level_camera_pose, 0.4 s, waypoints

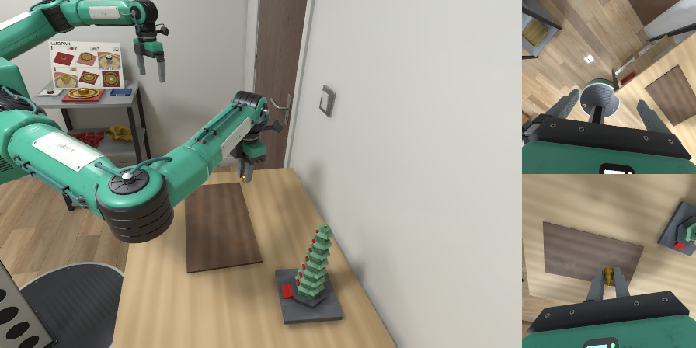R -11 479 680, -1 100 0, 60 1 -80, 19. L -386 338 1101, 0 100 0, 79 0 -61, 110. Base. Camera 706, 4 57 82, 100 -7 0
R497620420499600500560501420019 L403585525500600500579500439110 B500500500

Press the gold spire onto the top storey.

R518603394499600500560500420000
